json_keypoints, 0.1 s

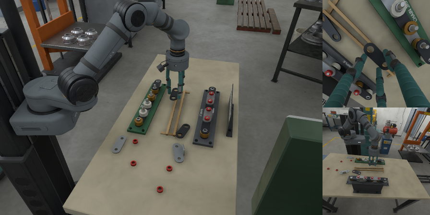R 553 219 939, 1 0 -100, -97 23 -1, 52. Base. Camera 488 -710 1581, -1 78 -62, 100 0 -1
{"arm": {"points": [551.1, 218.4, 1058.7, 587.8, 210.8, 939.2, 517.8, 227.0, 938.3]}, "base": [0.0, 0.0, 0.000]}

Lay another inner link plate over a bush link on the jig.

{"arm": {"points": [494.1, 221.2, 1064.8, 524.9, 212.9, 944.7, 462.7, 228.4, 944.8]}}
